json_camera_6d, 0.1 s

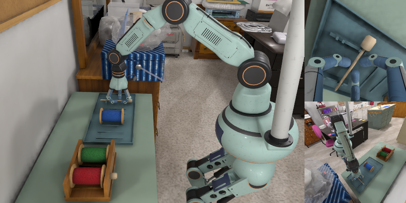R -170 2 1213, -5 85 52, 3 52 -85, 22, tips 0 -19 133, 17 9 133, -16 10 133. Camera 659, 5 -85 -52
{"arm": {"position": [-0.170, 0.002, 1.213], "rotation": [0.998, 0.024, 0.054, 0.033, 0.524, -0.851], "gripper": 0.022, "thumb": [0.000, -0.019, 0.133], "index": [0.017, 0.009, 0.133], "middle": [-0.016, 0.010, 0.133]}}

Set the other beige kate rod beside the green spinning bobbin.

{"arm": {"position": [-0.170, 0.002, 1.213], "rotation": [0.998, 0.025, 0.054, 0.033, 0.525, -0.851], "gripper": 0.013, "thumb": [0.000, -0.014, 0.133], "index": [0.012, 0.007, 0.133], "middle": [-0.012, 0.007, 0.133]}}
